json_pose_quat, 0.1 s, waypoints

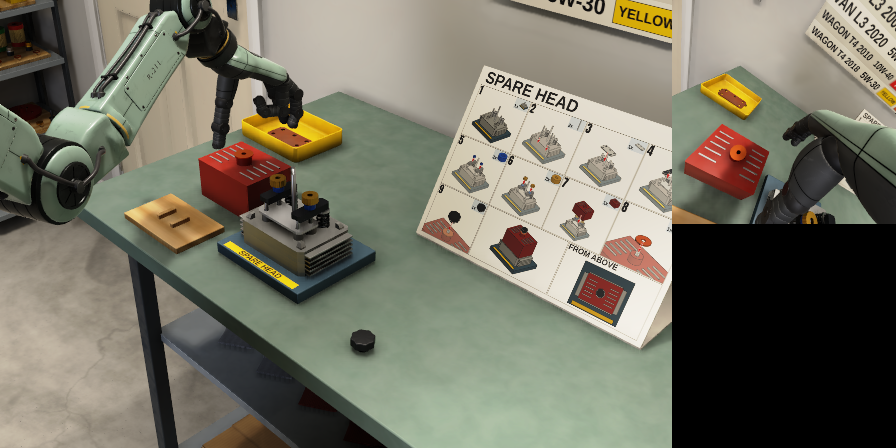R 778 111 176, 0 0 -100, 97 -26 0, 115, tips 19 -13 147, 31 125 149, 8 126 149, -13 48 80. Base. Camera -167 -759 785, 68 51 -53, 59 -80 0
{"arm": {"position": [0.778, 0.111, 0.176], "rotation": [0.001, 0.793, 0.609, -0.002], "gripper": 0.115, "thumb": [0.019, -0.013, 0.147], "index": [0.031, 0.125, 0.149], "middle": [0.008, 0.126, 0.149], "ring": [-0.013, 0.048, 0.080]}, "base": [0.000, 0.000, 0.000]}

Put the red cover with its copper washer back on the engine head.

{"arm": {"position": [0.793, 0.137, 0.160], "rotation": [0.001, 0.798, 0.602, 0.000], "thumb": [0.019, -0.012, 0.147], "index": [0.031, 0.124, 0.149], "ring": [-0.013, 0.048, 0.079]}, "base": [0.000, 0.000, -0.001]}
